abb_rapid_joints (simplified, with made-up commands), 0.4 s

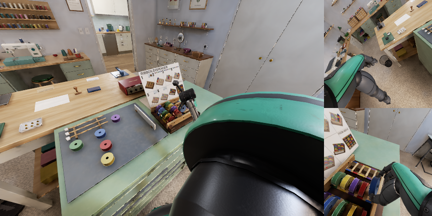R joints -5 18 38 120 -9 -91 74, 357 -584 124, 38 -8 -92, -20 -98 1, 33, tips 15 13 125, 15 77 126, 6 45 62, -10 43 56, -22 41 51. L joints -14 86 62 107 90 -98 14, 396 451 455, 0 0 -100, -100 0 0, 96, tips 15 12 123, 21 -106 124, 4 -106 125, -13 -107 122, -28 -104 102. Torso joints 343. Base. Head -48 37. Camera 102 -65 562, 50 -59 -63, -74 -67 4
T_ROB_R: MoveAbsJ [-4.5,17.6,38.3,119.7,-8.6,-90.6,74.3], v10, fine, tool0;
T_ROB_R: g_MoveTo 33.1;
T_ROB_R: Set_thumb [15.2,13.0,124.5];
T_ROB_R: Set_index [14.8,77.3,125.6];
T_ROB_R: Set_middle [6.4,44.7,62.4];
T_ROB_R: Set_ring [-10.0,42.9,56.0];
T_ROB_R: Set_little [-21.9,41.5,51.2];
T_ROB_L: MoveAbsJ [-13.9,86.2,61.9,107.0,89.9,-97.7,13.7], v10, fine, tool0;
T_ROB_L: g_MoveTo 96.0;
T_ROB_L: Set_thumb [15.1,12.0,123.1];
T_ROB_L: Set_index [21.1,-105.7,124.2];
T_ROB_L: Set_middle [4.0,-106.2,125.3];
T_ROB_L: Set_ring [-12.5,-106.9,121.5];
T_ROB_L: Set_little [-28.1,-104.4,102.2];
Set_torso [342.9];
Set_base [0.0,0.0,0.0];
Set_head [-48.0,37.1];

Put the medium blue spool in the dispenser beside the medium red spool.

T_ROB_R: MoveAbsJ [-5.8,15.2,36.4,115.5,-10.7,-84.4,76.9], v150, fine, tool0;
T_ROB_R: g_MoveTo 17.7;
T_ROB_R: Set_thumb [16.0,25.1,123.2];
T_ROB_R: Set_index [16.8,65.6,124.3];
T_ROB_R: Set_middle [6.4,44.8,62.3];
T_ROB_R: Set_ring [-10.2,43.1,55.8];
T_ROB_R: Set_little [-21.5,41.5,51.1];
Set_base [0.0,0.1,0.0];
